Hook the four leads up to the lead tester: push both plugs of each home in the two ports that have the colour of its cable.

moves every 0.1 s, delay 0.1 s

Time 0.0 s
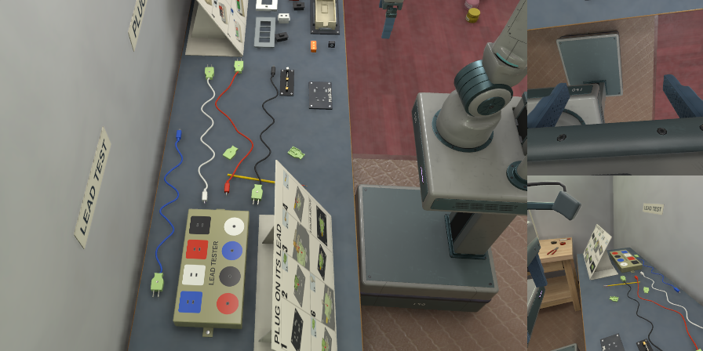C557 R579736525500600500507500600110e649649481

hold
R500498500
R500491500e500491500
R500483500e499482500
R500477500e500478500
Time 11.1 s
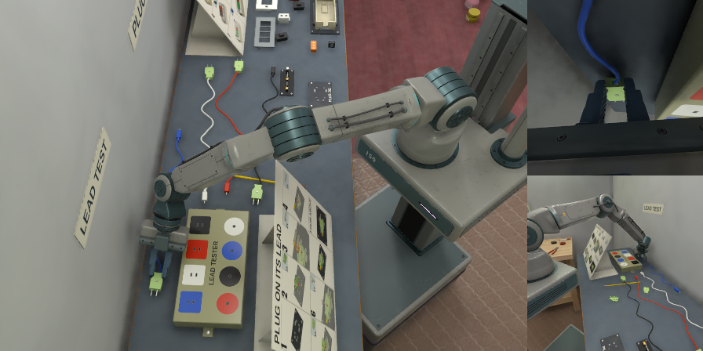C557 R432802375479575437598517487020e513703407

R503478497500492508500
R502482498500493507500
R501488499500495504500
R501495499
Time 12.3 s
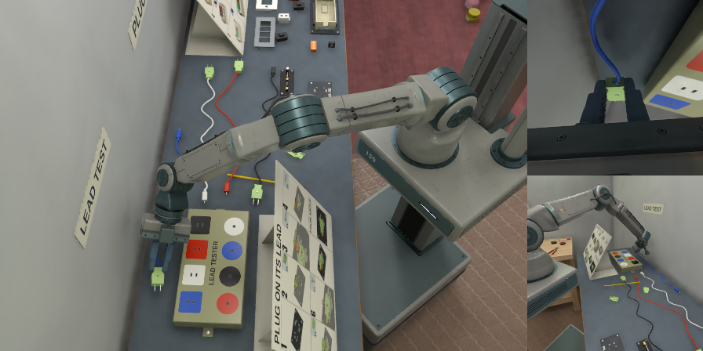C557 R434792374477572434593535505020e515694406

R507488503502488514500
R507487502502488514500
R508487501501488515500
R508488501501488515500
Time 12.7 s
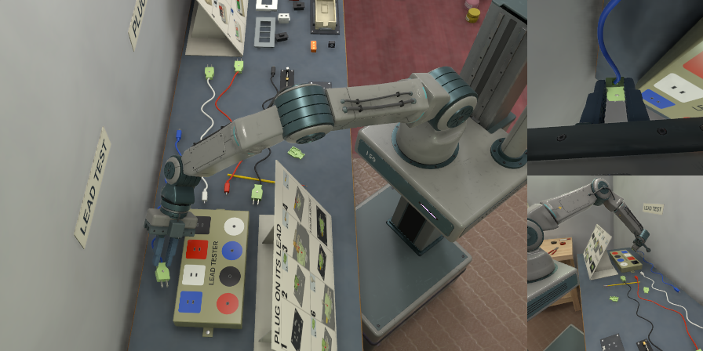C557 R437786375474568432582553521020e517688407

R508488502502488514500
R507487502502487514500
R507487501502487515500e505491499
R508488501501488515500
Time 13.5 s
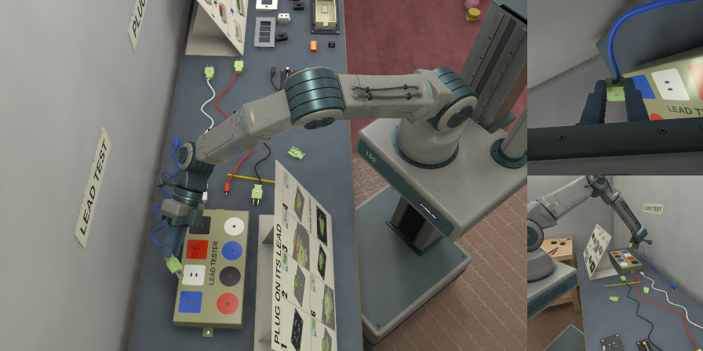C557 R444776375472559424538579547020e521679408

R509488499502487515500
R509488499502487514500
R509488498502488514500
R510488497501488515500
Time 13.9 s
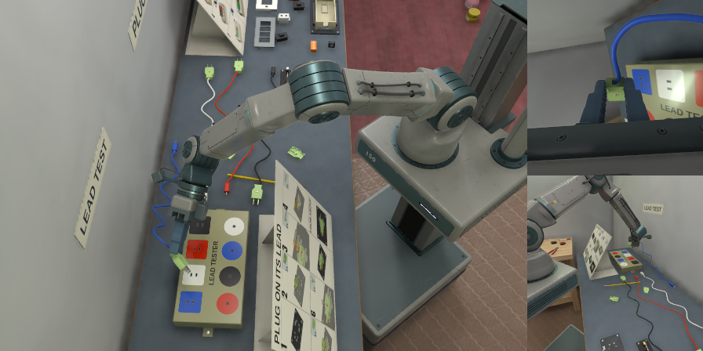C557 R448771375474555421510583555020e523675409

R510488497501488515500
R510489497501488514500
R510490496502487514500
R509491494502487515500e505496495
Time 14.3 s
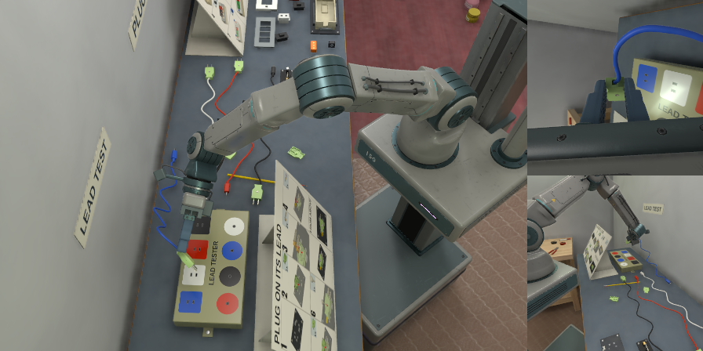C557 R453766373477551417482581555020e525672409

R509492492502488515500e505497494
R510495491501488515500e504498495
R509497490501488515500
R507500489501488515500
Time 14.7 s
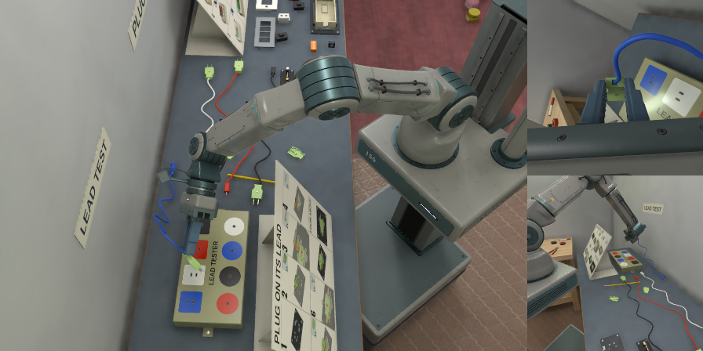C557 R457763370481549415454572551020e527670407

R505503488502488514500
R503507488502488514500
R502509489502488515500
R500510491501488515500
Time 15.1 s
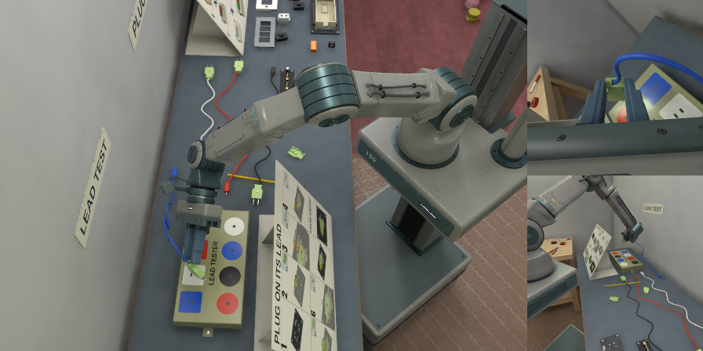C557 R458765365486547413431558543020e526672405

R499511492501488515500
R499511493502488515500
R499512493502488515500
R498512494502488515500
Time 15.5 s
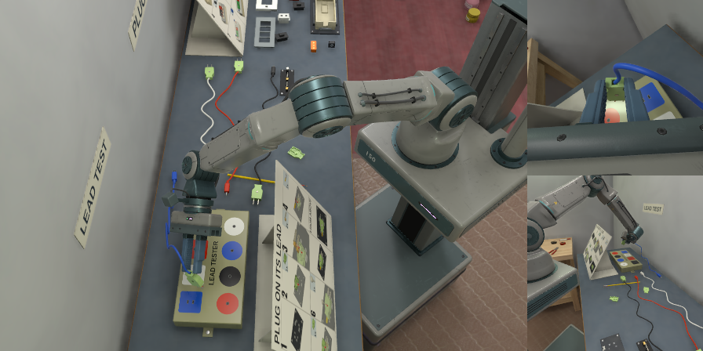C557 R458769361492547412413540529020e524678403

R497513494501488514500
R497514495501488514500
R497515495502489514500
R496516495502490513500e495519494
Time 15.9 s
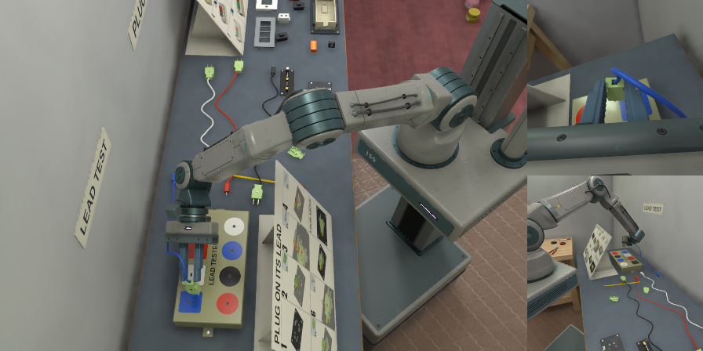C557 R457775359498548412403519513020e521685402

R496517495501491511500
R496513496501494507500
R497508498500497504500
R499504499500499502500
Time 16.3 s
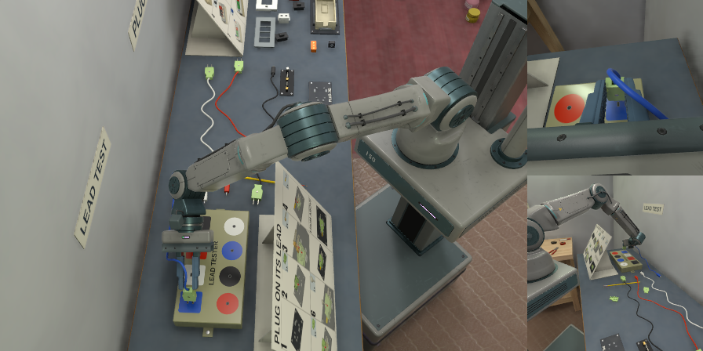C557 R455781357501550413400505502020e519692400

hold
hold
hold
hold
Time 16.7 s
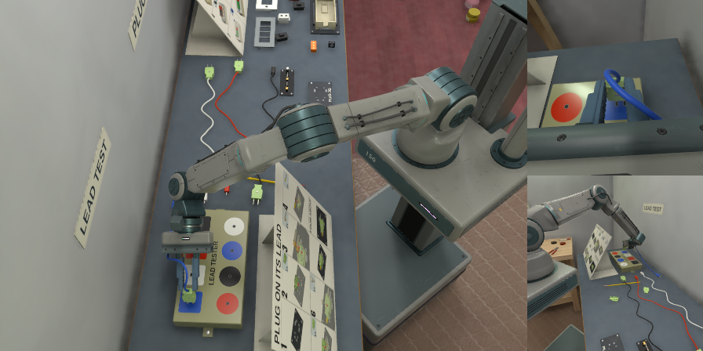C557 R455782357501549413400504501020e519694400

hold
R500499501
hold
hold
hold
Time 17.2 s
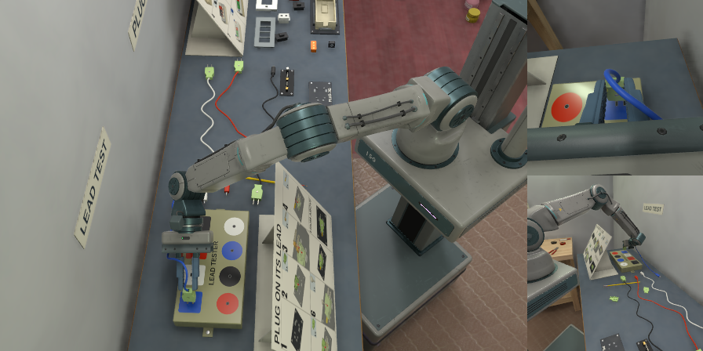C557 R455782357501549413400504501020e519693400

R499501499503499501500
R499501498506498501500
R499501498507498500500
R499501499507499500500
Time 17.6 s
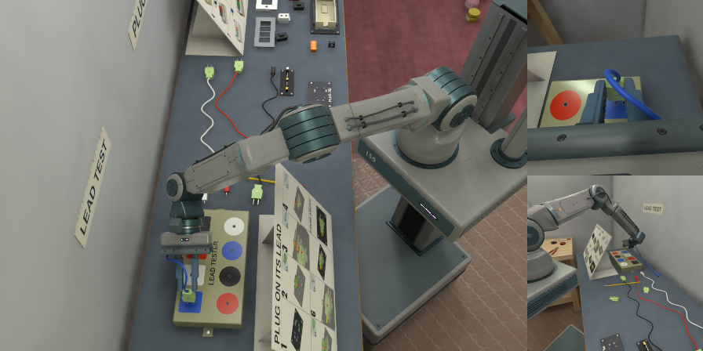C557 R455782357502554416400504500020e519693399

R500503499
R500505499
R500506500
R500506501
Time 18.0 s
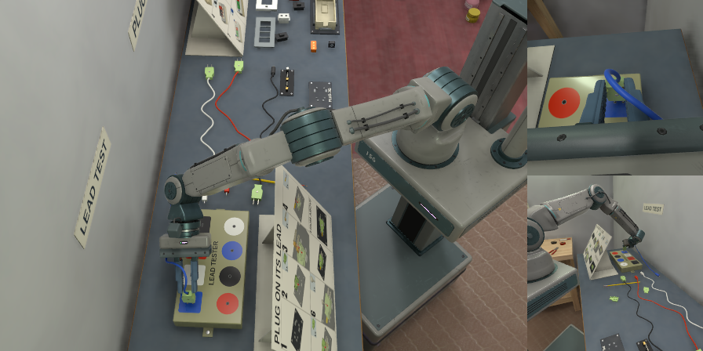C557 R455784356503558419400504499020e520693397

R500505500
hold
R500503500501500500500
hold
hold
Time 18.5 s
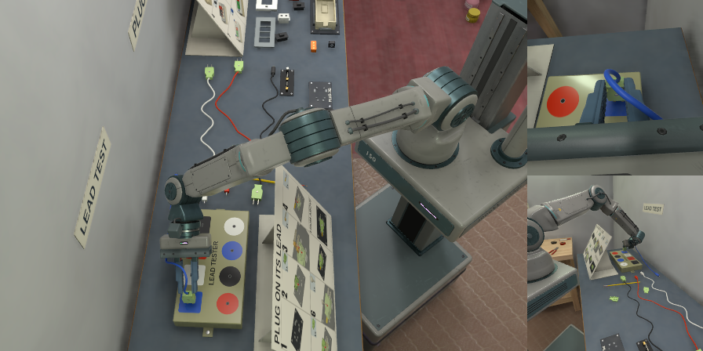C557 R455785356503558419400504499020e520694398

R500507500
R500512501
R500514500502500500500
R500513500503500500500
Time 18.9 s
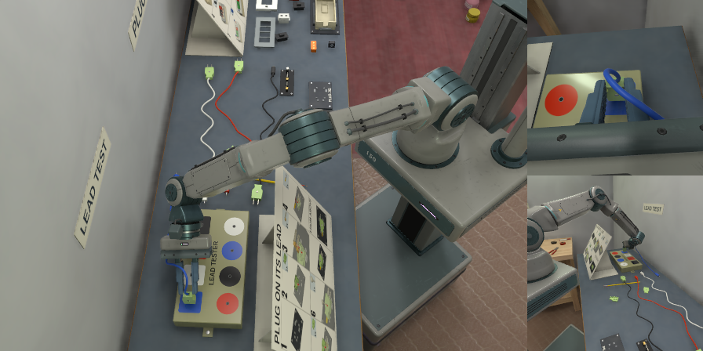C557 R455786356503557418400503499020e519695398

R500515499504500500500
R500518499505501500500
R500519498
R501519498505500499500
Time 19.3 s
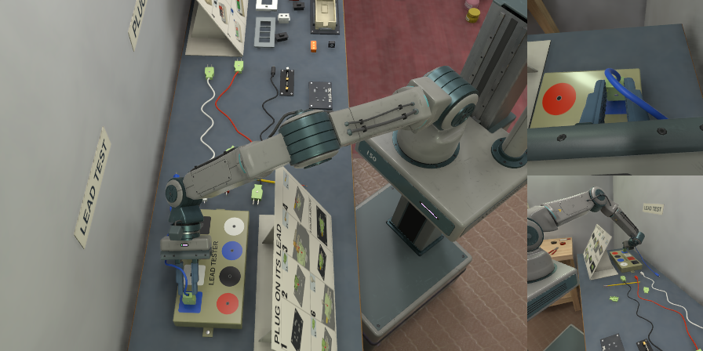C557 R454788356502559419400503499020e519696397

hold
R501515499
R501511500503500499500
R501506500501500499500e501502497
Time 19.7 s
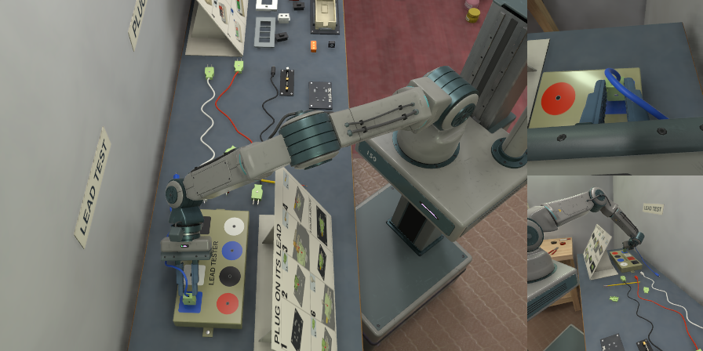C557 R454788356502559419400503499020e519696397

R501502501500500499500e500502498
R501499501499500499500
hold
R500498501
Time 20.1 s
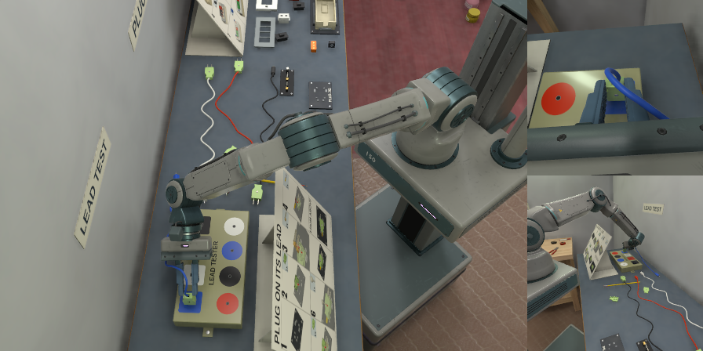C557 R454788356502558419400503499020e520696397

hold
hold
R500498501500500499519
hold
hold
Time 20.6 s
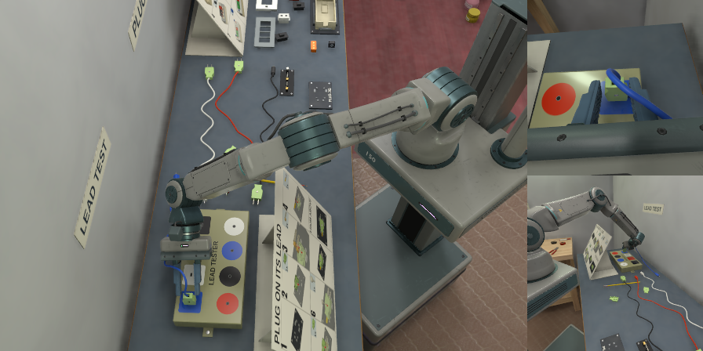C557 R454787356502558419400503499039e520696397

hold
R500500502
R500497505
R500491512
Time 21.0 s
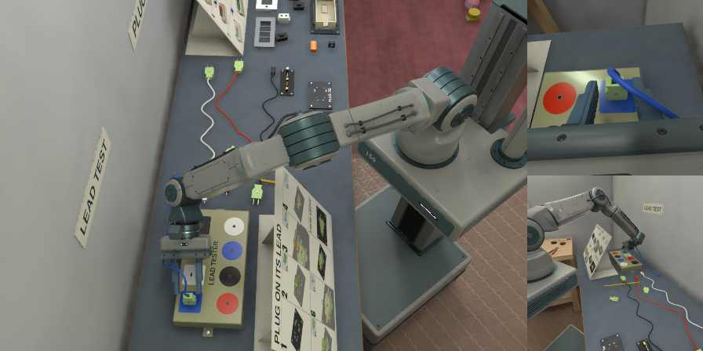C557 R454787357503558419400504499039e519696397

R500485520
R500485519
R500492510
R500499502
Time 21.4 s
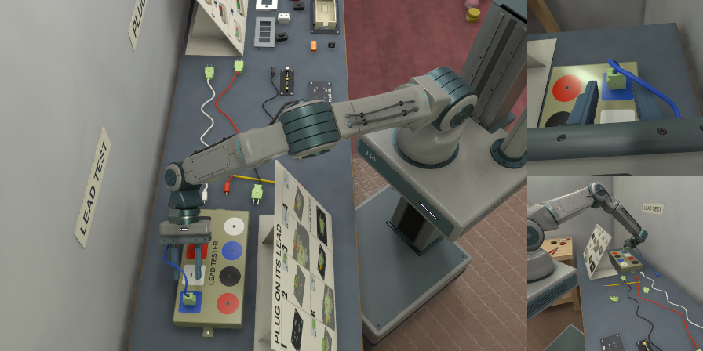C557 R454781364503558419400504499039e519691400

hold
hold
hold
R500489512500501499500
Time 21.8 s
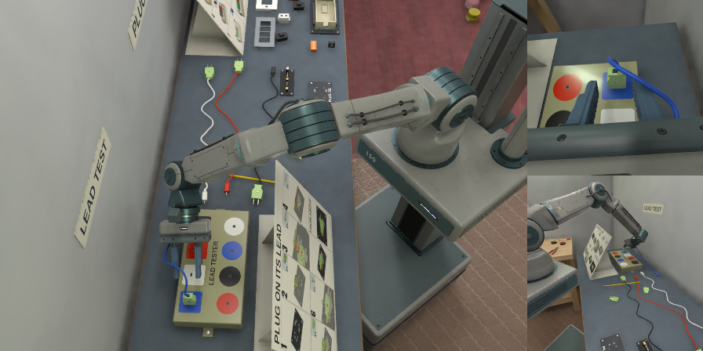C557 R454781364503558419400504499039e519691400

R500477524501502497500
R500472526501504494500e504481508
R500475519500507491500
R501478512501509488500
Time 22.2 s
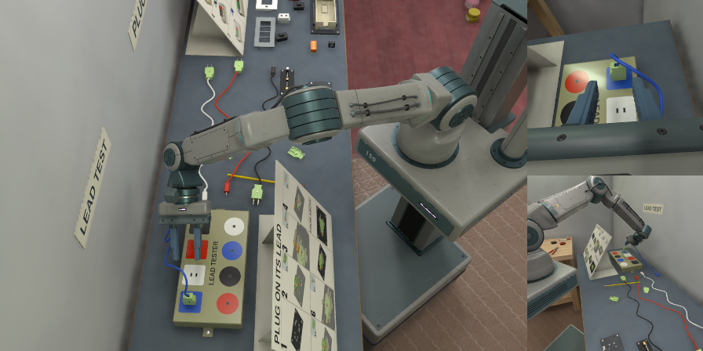C557 R454773373503559419401510504039e520685403

R502478510501510486500
R503479510501511485500
R503480511501512484500
R503480513501512484500
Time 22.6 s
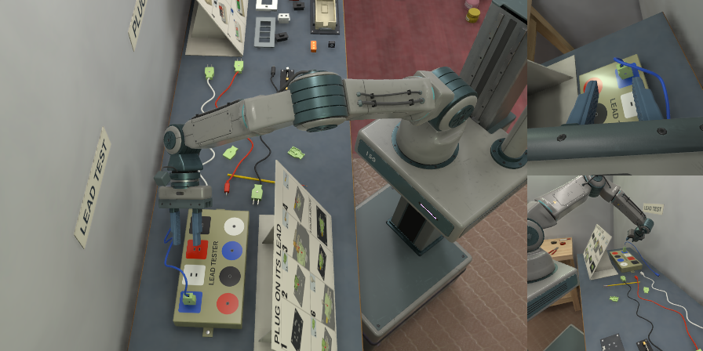C557 R455763377502559419407530520039e523678405

R503481514501511485500
R504483515500511485500
R504484516500511485500e505490504
R505486518501512485500
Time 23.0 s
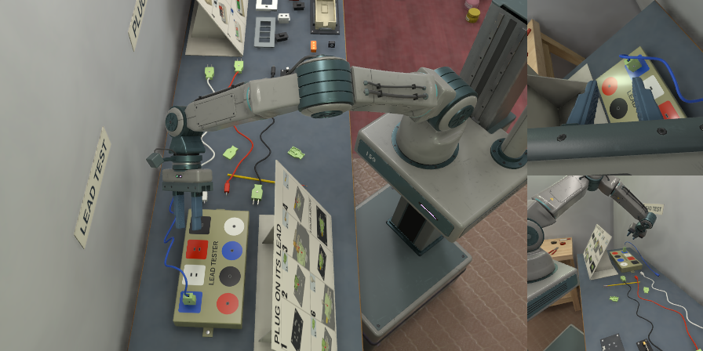C557 R457755383501559420421550536039e525671408

R505487518501511485500
R505489520501511485500
R505491521501512485500
R506492521501512485500
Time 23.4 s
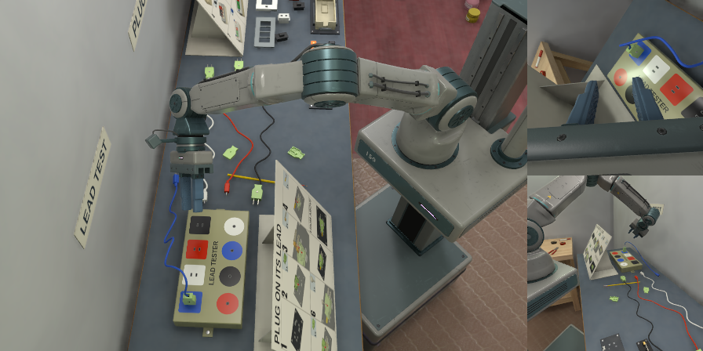C557 R459750392501560420442565549039e527667411

R506494522500511485500
R505496523500511485500
R506499523501512485500
R506500522501512485500e498499504
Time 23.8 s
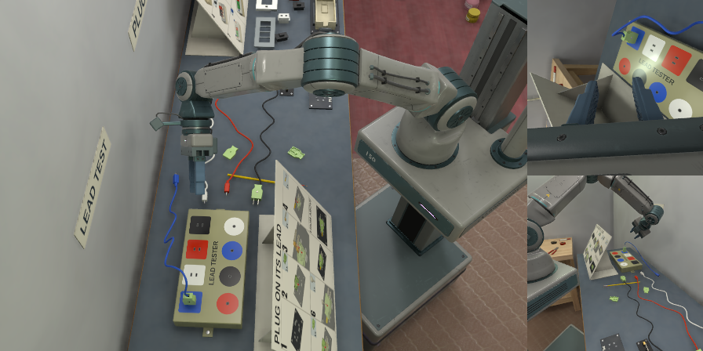C557 R462748401500561420468575557039e528664415

R506501522500512485495e496502504
R506504522500512485500
R506506522501511485500
R506507521501511485500
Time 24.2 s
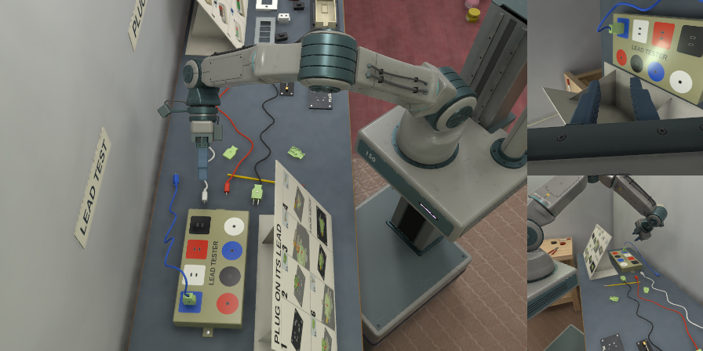C557 R464749411499561421496579561034e527664417

R505509521500512485500
R505510521500512485500
R505511520501512485497
R505513519501512485497
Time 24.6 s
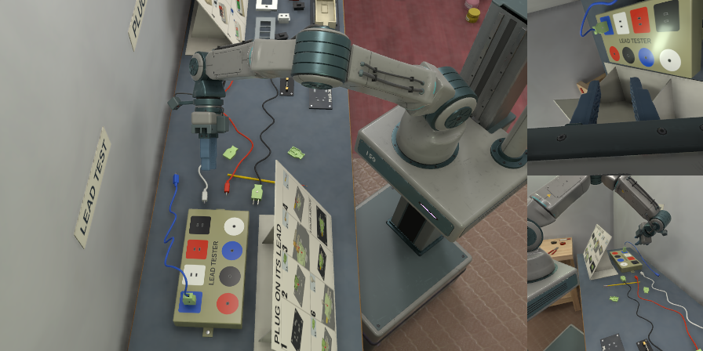C557 R467753420499562421525576560032e524666420

R504515518500512486500
R504516517500512486500
R504517515500512485500e491513503
R504518514500512485500
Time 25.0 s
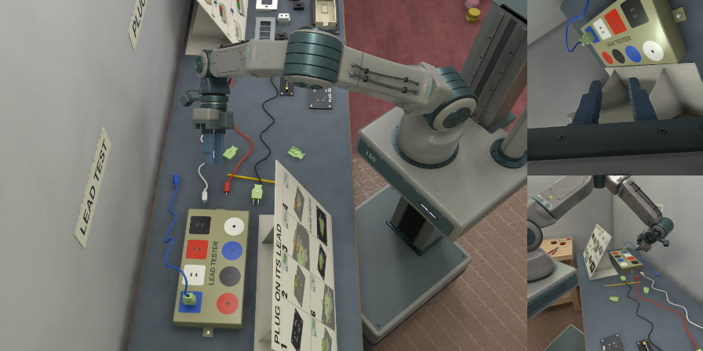C557 R469759428499562422551568553031e521670424

R504519514501512485500
R504519513501512486500
R503520512500512486500
R502521511500512485500
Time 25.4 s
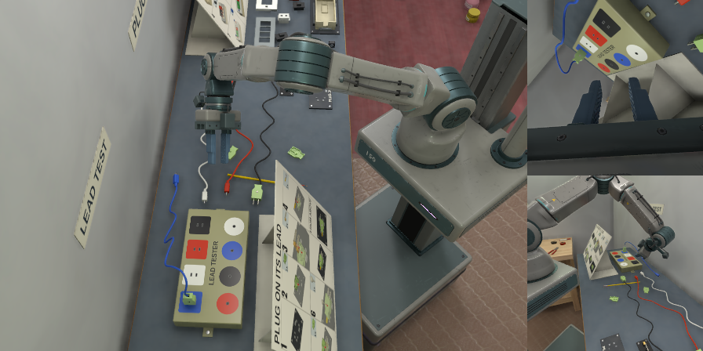C557 R470767433498563422573554542031e517675425

R502522510500512485500
R502522509500513486500e492517502
R502522508500513486500
R502523507500512486500
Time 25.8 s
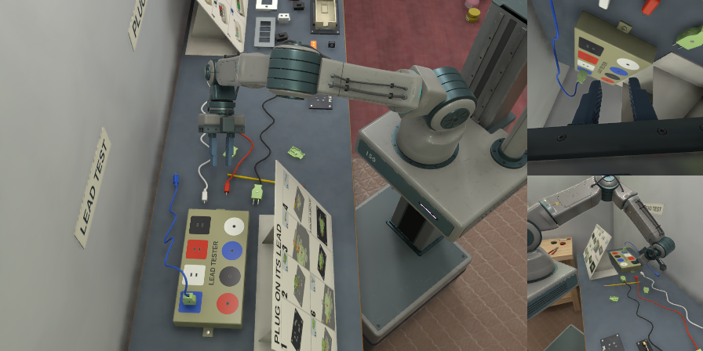C557 R471777438497563423590535526031e513682428

R501524506500512486500
R502526506501512486500
R502527505501512486500
R501526504500511488500e493521502
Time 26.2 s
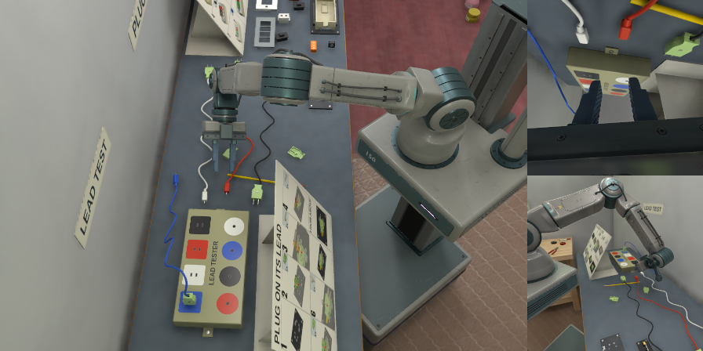C557 R472788440497564423598515509031e510690430

R501523504500509490500
R501517502500506493500
R500510501500504496500
R500505501500502498500
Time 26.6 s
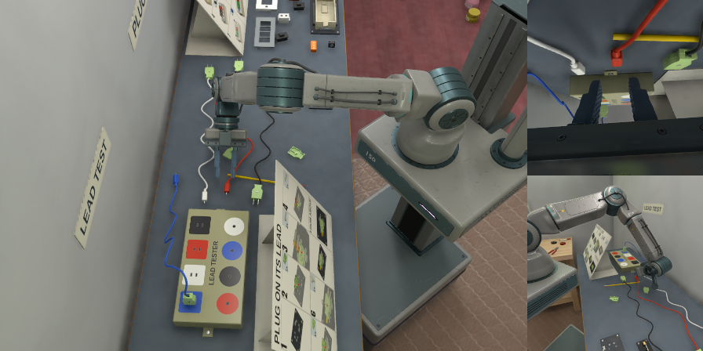C557 R472797441497564423600502497031e507697432

hold
hold
hold
Re500496506
Re502485518
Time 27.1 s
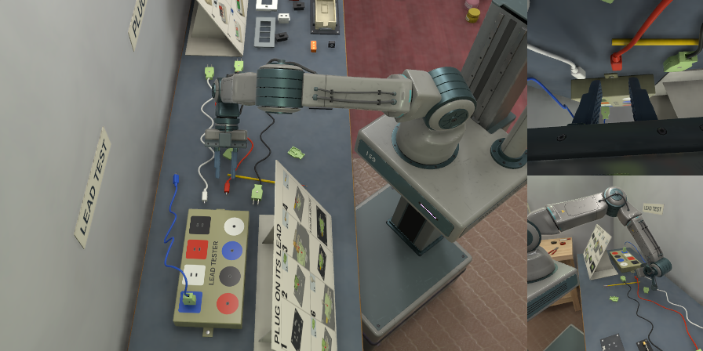C557 R472797442497564423600500496031e507698432

Re503479529
Re504480533
R500500501e505483534
Re506485534
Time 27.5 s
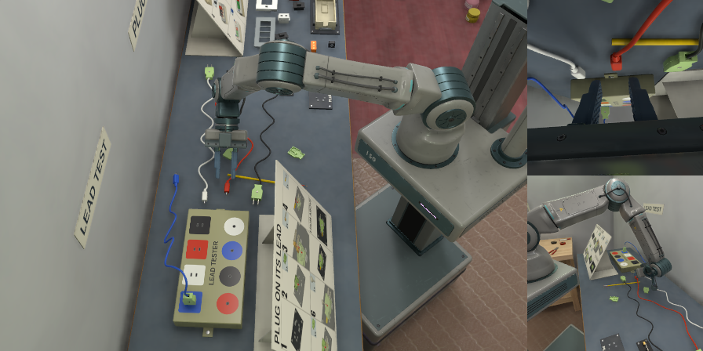C557 R472797441497564423600501496031e508691442

R500499500e507486534
Re508488533
Re508492530
hold
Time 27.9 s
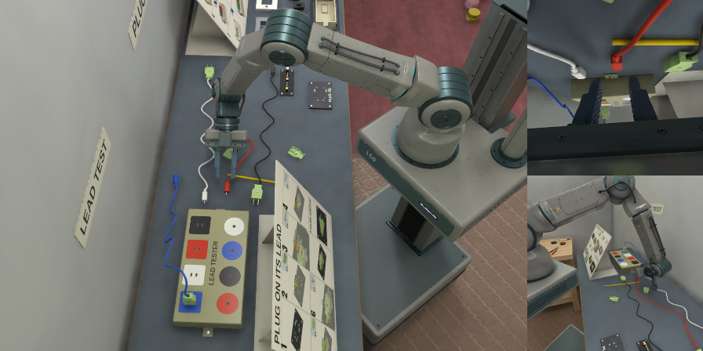C557 R472797441497564423600501496031e511685457

R500499500
hold
hold
hold
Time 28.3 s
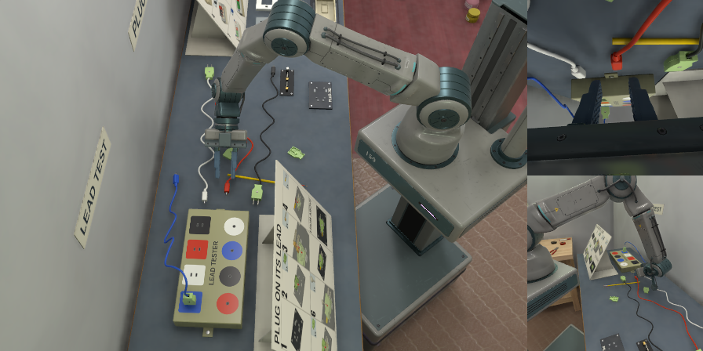C557 R472797441497564423600501496031e512684461

R501503498
R501507495500501499495
R502511492
R502513491
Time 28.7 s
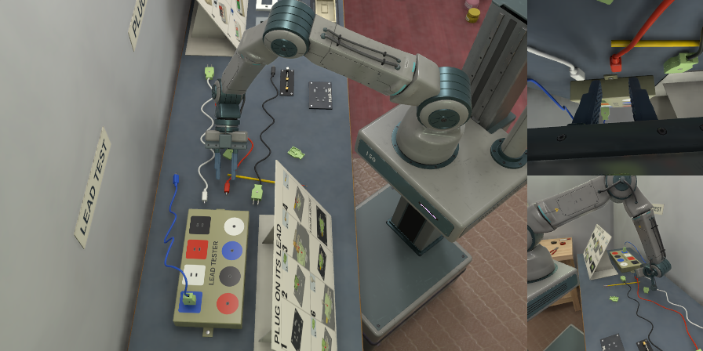C557 R473799441497564424600500496026e512685461

R501512494
R501510498
R500508500
R500505500
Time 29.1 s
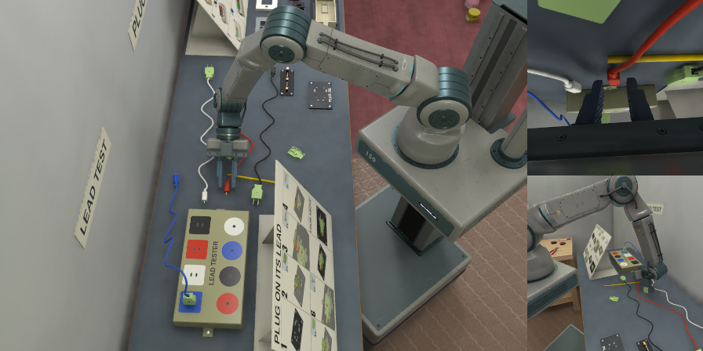C557 R473804438497564423600500495026e510689460

R500502500
hold
R500500500500500500474
hold
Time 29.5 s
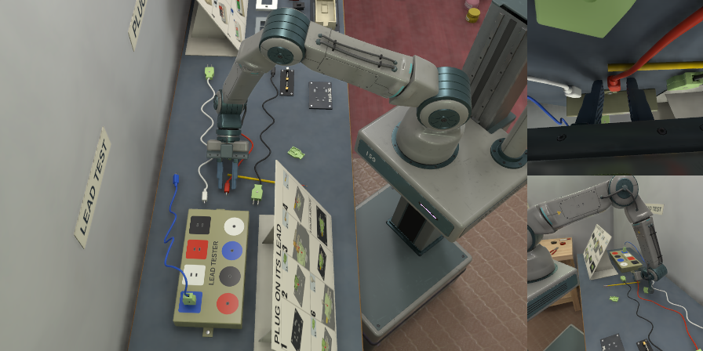C557 R473805438497564423600500495026e510690460

hold
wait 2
R500499500
R500498499
R500493499
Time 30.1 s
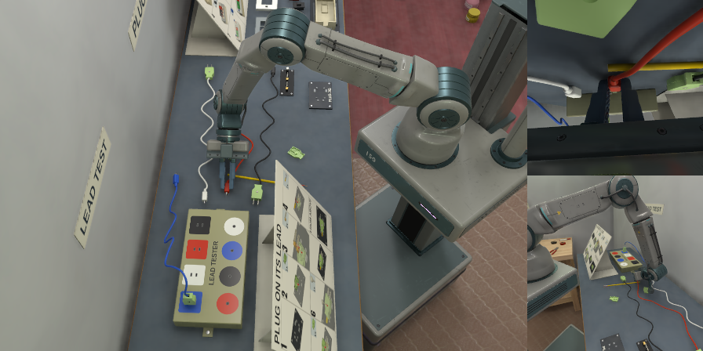C557 R473805438497564423600500495013e510690460

R500486498
R500480497
R501477495
R501481496
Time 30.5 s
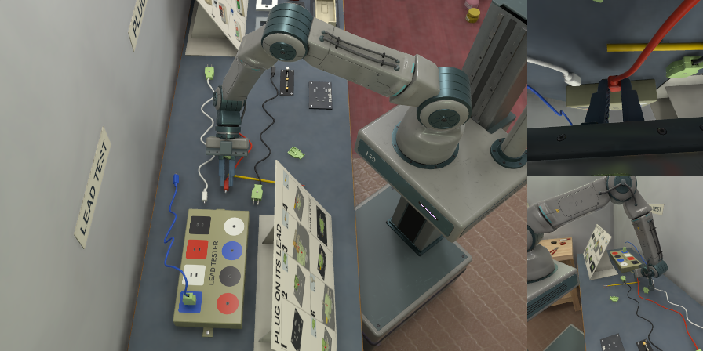C557 R473800437496564424600500495013e511685459

R500488498
R500495499
hold
hold
